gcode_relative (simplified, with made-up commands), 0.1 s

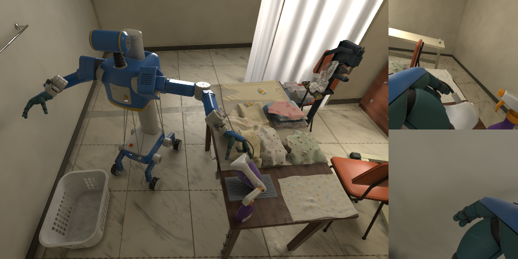R 547 -227 1024, 80 47 -37, 47 -88 -10, 96, tips 15 -12 123, 21 106 124, 4 106 125. L 385 874 989, 75 36 -55, 42 -91 -3, 72, tips 15 12 123, 12 -105 123, 6 -44 74. Base. Camera 1040 904 1837, -64 -25 -73, -37 93 0

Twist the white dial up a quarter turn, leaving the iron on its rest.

T2 G91 G1 X-1.2 Y0.6 Z6.3 A-0.2 B-1.1 C0.1 S72.3
T2 M100 (index) 1.3 -0.6 -1.0
